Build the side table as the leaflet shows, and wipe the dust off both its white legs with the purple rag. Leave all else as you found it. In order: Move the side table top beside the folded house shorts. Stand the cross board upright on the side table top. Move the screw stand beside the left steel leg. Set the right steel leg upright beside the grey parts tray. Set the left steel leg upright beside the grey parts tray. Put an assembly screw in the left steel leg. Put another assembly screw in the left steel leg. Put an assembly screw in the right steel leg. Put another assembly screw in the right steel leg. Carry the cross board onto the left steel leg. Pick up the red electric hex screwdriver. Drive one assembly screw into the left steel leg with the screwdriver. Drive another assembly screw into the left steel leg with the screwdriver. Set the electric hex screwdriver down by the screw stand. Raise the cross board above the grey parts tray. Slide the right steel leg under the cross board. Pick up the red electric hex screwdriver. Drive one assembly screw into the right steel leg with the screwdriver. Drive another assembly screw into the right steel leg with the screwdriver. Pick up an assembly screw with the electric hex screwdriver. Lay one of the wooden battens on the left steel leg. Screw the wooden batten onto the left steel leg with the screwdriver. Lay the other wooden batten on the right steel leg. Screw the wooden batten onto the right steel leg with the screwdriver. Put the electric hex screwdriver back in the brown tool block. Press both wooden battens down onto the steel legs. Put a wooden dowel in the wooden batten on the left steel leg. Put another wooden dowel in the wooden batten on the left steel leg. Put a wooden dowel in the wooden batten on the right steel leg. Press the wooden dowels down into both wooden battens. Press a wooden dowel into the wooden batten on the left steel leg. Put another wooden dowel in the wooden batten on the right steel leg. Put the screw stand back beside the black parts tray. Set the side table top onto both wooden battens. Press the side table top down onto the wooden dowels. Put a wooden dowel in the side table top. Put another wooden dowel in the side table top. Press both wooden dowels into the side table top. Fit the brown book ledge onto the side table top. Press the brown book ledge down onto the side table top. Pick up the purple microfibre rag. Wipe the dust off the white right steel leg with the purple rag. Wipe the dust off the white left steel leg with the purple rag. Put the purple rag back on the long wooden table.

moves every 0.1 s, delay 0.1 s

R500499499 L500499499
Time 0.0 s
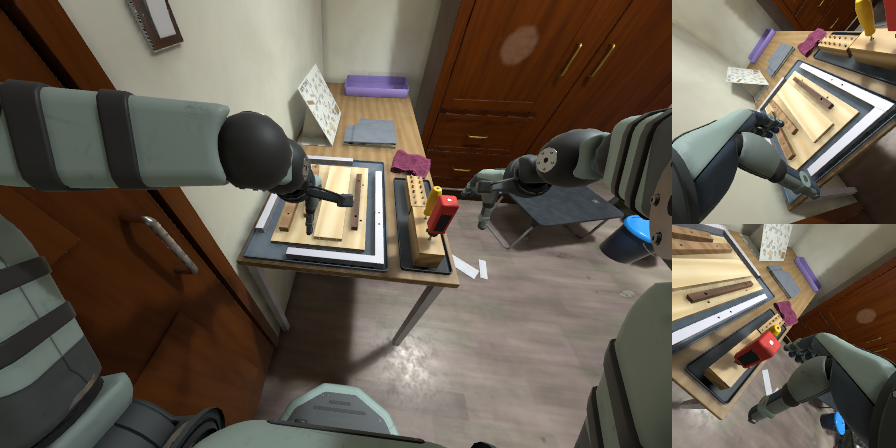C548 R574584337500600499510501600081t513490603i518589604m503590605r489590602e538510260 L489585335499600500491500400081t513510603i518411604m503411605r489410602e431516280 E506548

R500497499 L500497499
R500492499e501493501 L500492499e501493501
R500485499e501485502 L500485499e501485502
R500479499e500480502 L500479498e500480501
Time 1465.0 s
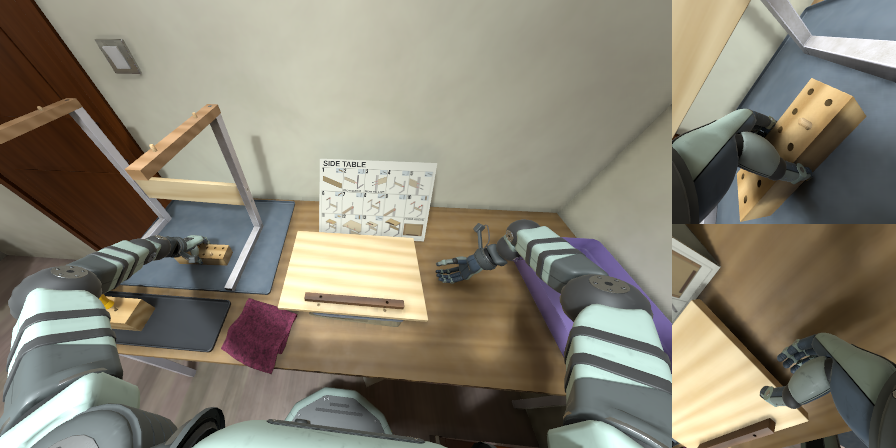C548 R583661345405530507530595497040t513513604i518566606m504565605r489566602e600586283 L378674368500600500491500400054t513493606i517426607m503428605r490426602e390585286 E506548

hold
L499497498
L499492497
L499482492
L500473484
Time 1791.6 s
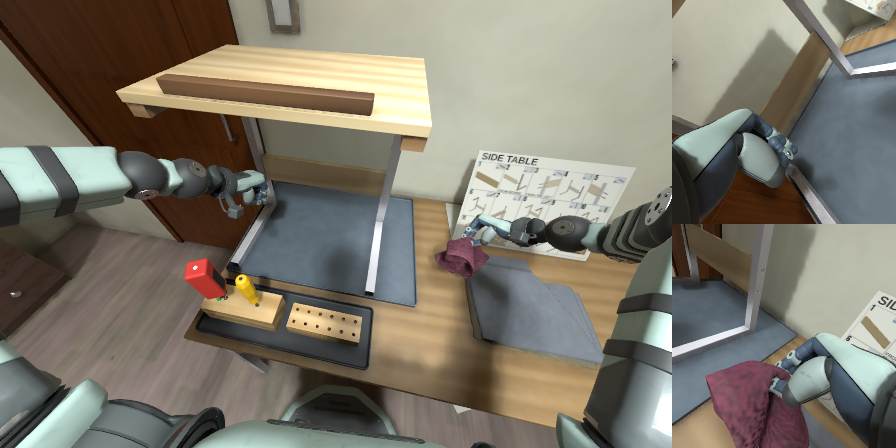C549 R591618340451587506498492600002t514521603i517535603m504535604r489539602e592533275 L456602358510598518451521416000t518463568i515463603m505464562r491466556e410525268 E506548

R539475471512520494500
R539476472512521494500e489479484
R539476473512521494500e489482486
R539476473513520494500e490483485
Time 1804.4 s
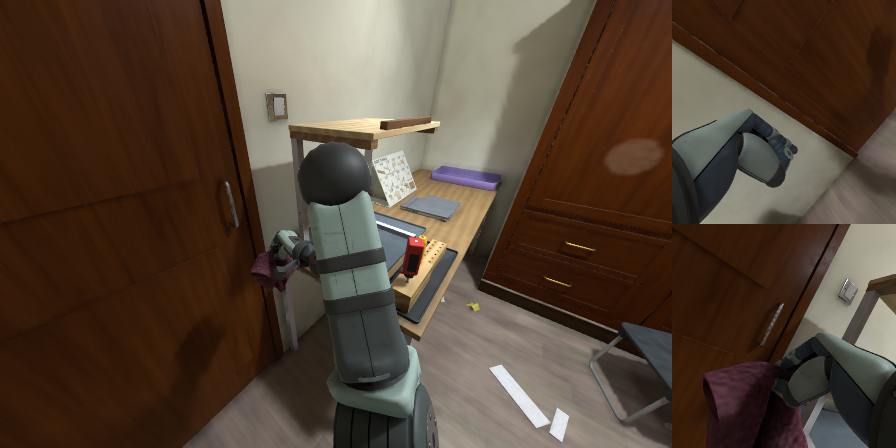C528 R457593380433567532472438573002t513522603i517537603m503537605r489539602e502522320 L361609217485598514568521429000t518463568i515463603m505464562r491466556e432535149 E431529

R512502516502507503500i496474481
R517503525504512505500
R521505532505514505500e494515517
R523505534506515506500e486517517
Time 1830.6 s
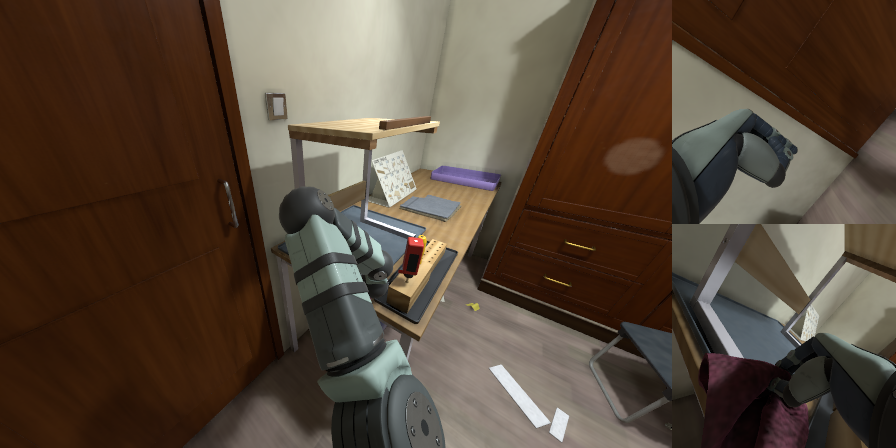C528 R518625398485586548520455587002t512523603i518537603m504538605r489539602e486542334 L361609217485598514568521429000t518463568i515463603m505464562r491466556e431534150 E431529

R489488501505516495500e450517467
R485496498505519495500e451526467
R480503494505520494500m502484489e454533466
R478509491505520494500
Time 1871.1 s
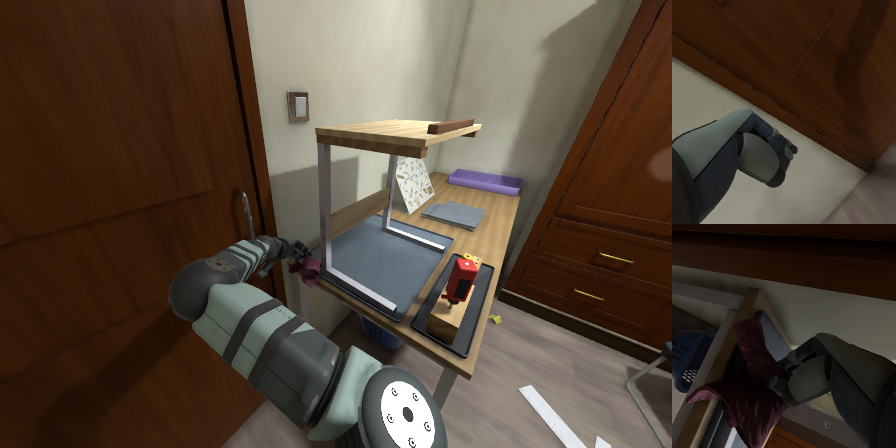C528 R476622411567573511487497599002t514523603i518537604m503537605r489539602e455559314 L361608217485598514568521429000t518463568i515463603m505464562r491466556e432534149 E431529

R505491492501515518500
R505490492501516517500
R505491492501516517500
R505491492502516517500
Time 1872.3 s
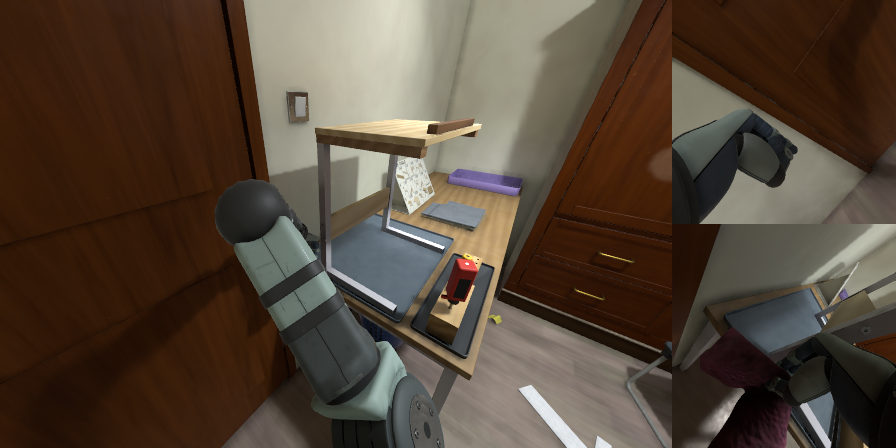C528 R478613400495600494556508582002t512523603i518537604m503537604r489539602e478531316 L361608217485598514568521429000t518463568i515463603m505464562r491466556e432534149 E431529

R499489496502518511500
R495488499502521508500
R492487501501522506500
R491487502501522505500
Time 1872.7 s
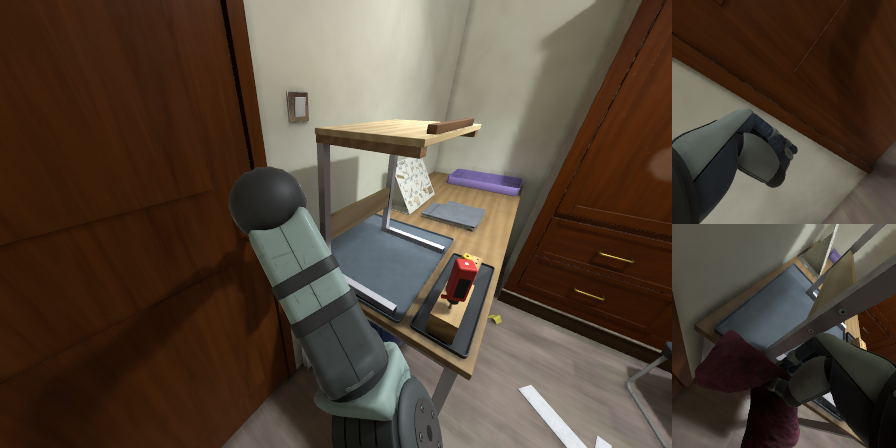C528 R476608399481598501577514562002t512523603i518537604m503537604r489539602e481529317 L361608217485598514568521429000t518463568i515463603m505464562r491466556e432534149 E431529

R491486503502523504500
R491486503502523504500
R490486502501522504500t508541475
R491486502501522505500
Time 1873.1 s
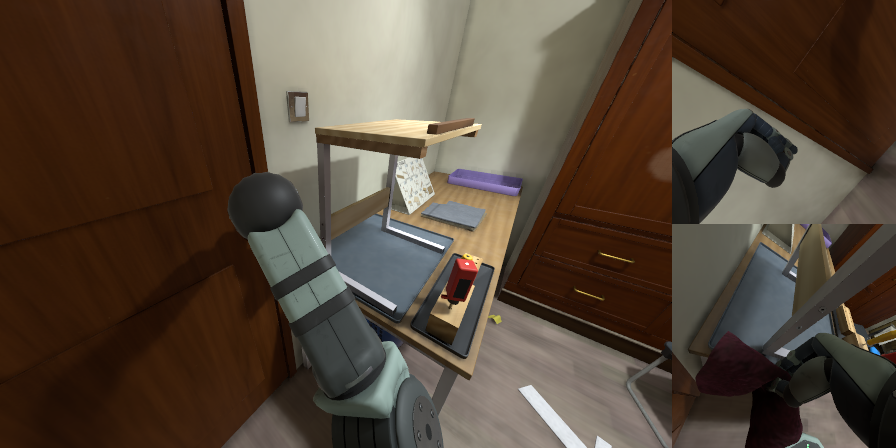C528 R472603401477597510591517537002t511523603i518537604m503538605r489539602e480531318 L361608217485598514568521429000t518463568i515463603m505464562r491466556e432534149 E431529

R491487502502522505500
R491488502502521504500
R492489502501519503500
R495492501501513503500
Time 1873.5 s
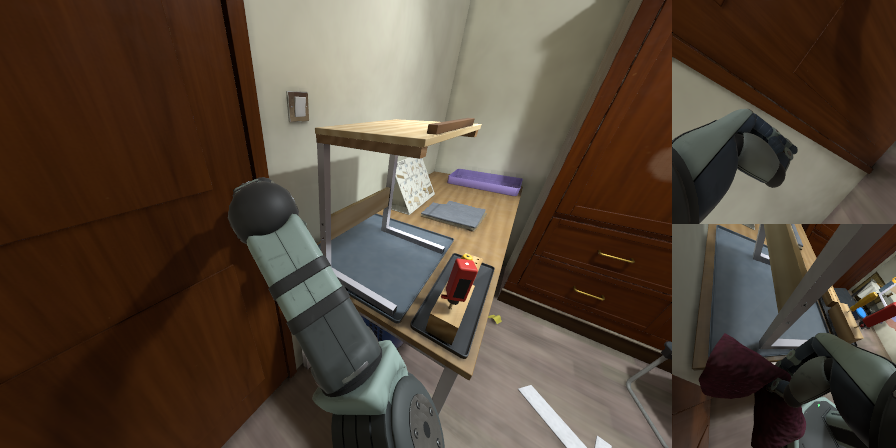C528 R467597403477595521597523503002t510523603i518536603m503538605r489539602e477536322 L361608217485598514568521429000t518463568i515463603m505464562r491466556e432534149 E431529

R498496500501507502500
R500497499t509541475
R501498499500501500500
hold
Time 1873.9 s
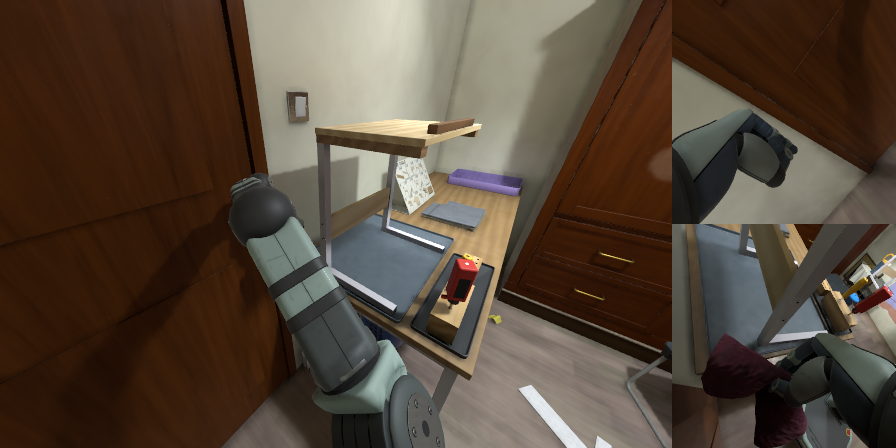C528 R466596403477594523597525497002t510523603i518536603m503538605r489539602e477537323 L361608217485598514568521429000t518463568i515463603m505464562r491466556e432534149 E431529

hold
hold
hold
hold
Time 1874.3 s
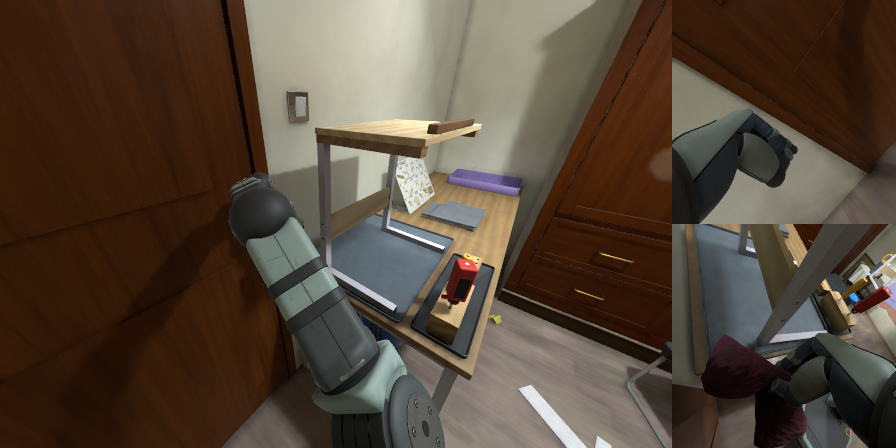C528 R466596403477595523597524497002t510523603i518536603m503538605r489539602e477537323 L361608217485598514568521429000t518463568i515463603m505464562r491466556e432534149 E431529

hold
hold
hold
hold
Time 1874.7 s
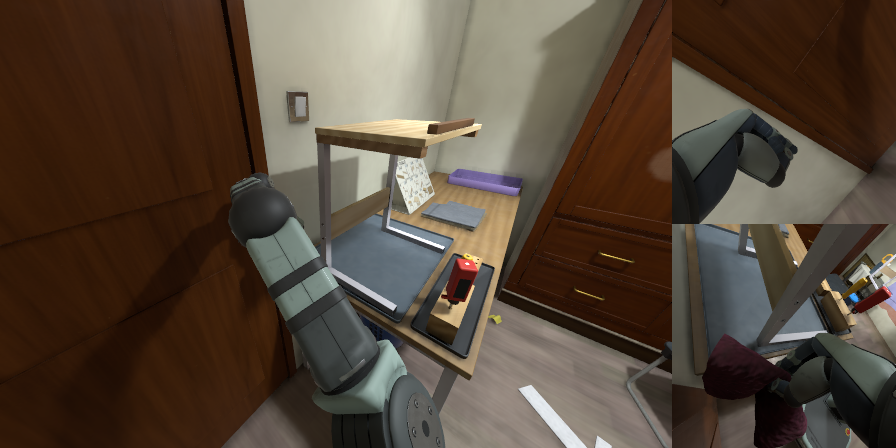C528 R466596403477595523597524497002t510523603i518536603m503538605r489539602e477537323 L361608217485598514568521429000t518463568i515463603m505464562r491466556e432534149 E431529

R501499498
hold
hold
hold
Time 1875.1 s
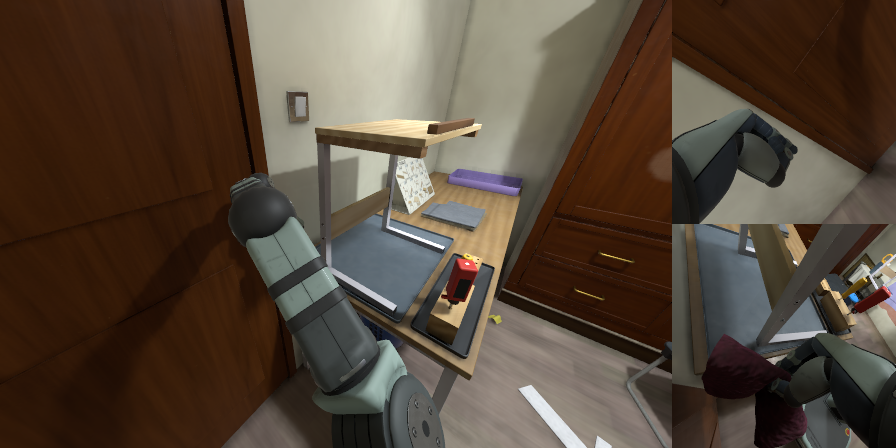C528 R466596403477595523597524497002t510523603i518536603m503538605r489539602e477537322 L361608217485598514568521429000t518463568i515463603m505464562r491466556e432534149 E431529

hold
R503501499500499499500
R505503498499498496500
R511509497498496491500
R516515496497493487500
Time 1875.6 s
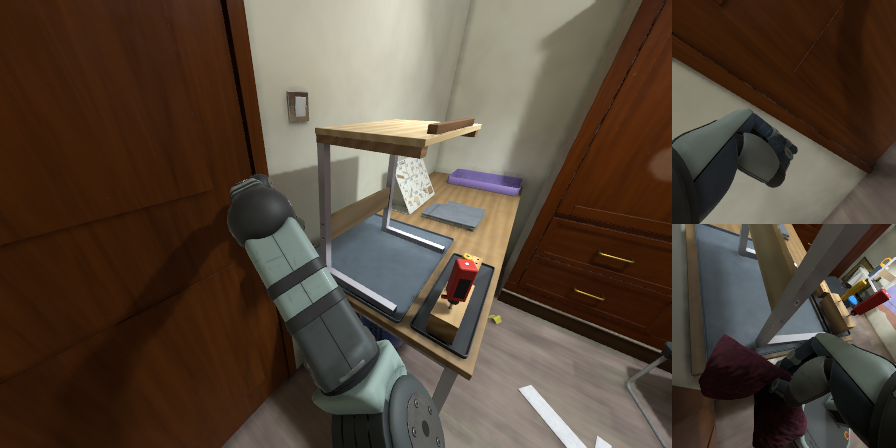C528 R467597402479595522598522498002t510523603i518536603m503538605r489539602e476537322 L361608217485598514568521429000t518463568i515463603m505464562r491466556e432534149 E431529

R520518495497492484500
R522520494497491483500
R522521494496490482500
R522521494496490481500
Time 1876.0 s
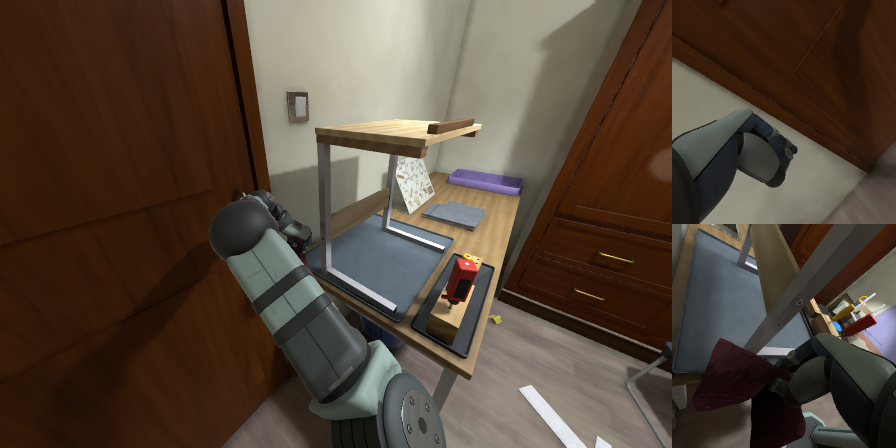C528 R477606400502599515599496511002t510523603i518537604m503538605r489539602e467544319 L361608217485598514568521429000t518463568i515463603m505464562r491466556e432534149 E431529

R521521494496491481500
R520521493496491482500
R515520494497491482500
R510519494498492481500e476536488
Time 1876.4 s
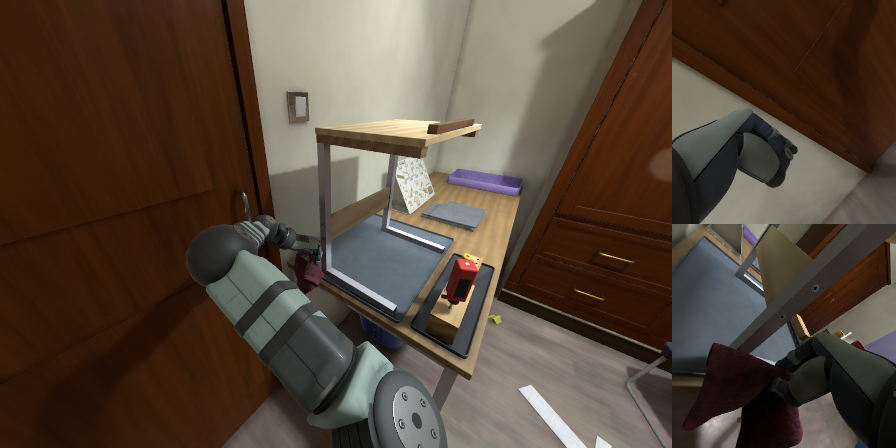C528 R487615397528595511592470527002t511523602i518537604m503538605r489539602e459553316 L361608217485598514568521429000t518463568i515463603m505464562r491466556e432534149 E431529

R506518494499493480500e477540487
R503517495499492480500e481541488
R502517495499493482500
R503515495499494484500
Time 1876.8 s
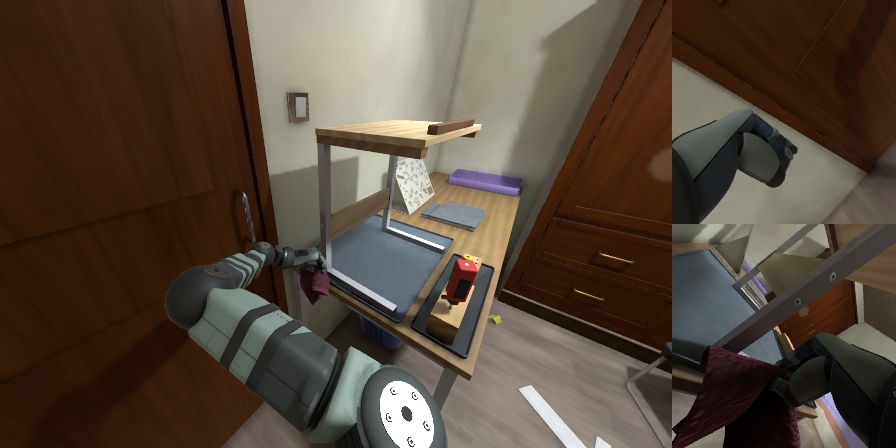C528 R490623396553584514575446538002t511524602i518537604m503539606r489539602e450570310 L361609217485598514568521429000t518463568i515463603m505464562r491466556e432534149 E431529

R503510497499496489500
R502505498500497494500
R501502499
R501500499500500499500
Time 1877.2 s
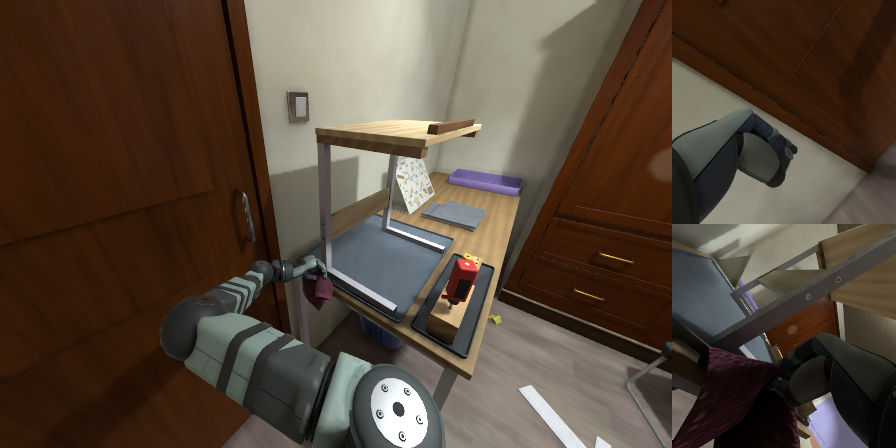C528 R491626395563576517565437542002t511524602i518538604m503539606r489539602e449577308 L361608217485598514568521429000t518463568i515463603m505464562r491466556e432534149 E431529

Rt507540476
hold
hold
hold
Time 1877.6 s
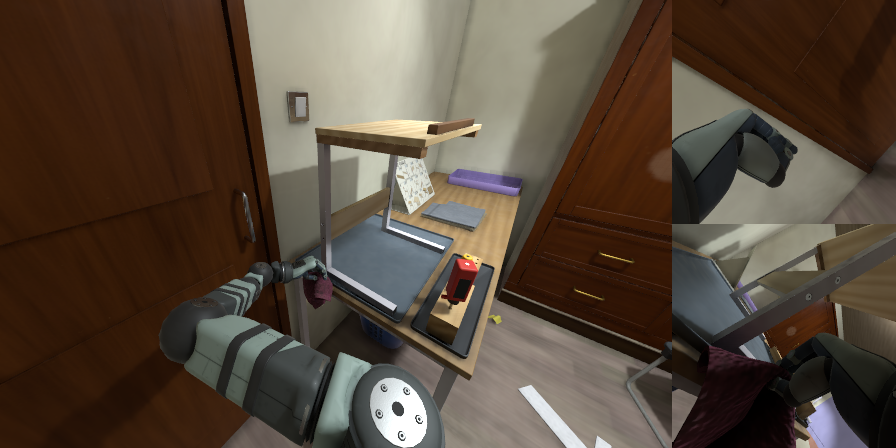C528 R491626394564575517564436542002t511524602i518538604m503539606r489539602e448577308 L361608217485598515568521429000t518463568i515463603m505464562r491466556e432534149 E431529

hold
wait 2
R499498499500498501500
R498496498500495502500
R494492496501490503500
